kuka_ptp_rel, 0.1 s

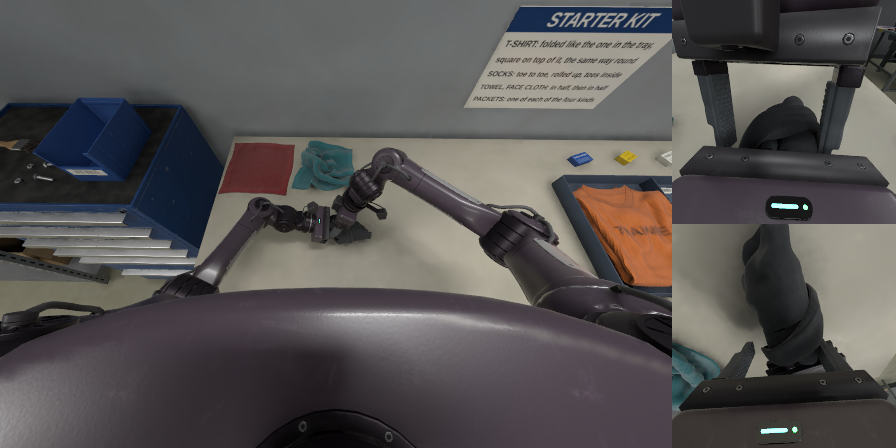R joints 45 24 -63 84 -72 -24 54, 453 0 67, -1 38 -93, -96 24 11, 86. L joints 18 15 -27 62 -69 6 170, 438 -42 49, 0 -94 -33, -100 1 -3, 12. Torso joints 844. Base. Head 0 63. Camera 119 0 715, 45 0 -89, 0 -100 0

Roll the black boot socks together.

R: GRIP(84.7)
L: PTP_REL {A1 0.00, A2 0.06, A3 0.04, A4 0.02, A5 -0.06, A6 0.04, A7 0.00}
L: GRIP(13.7)
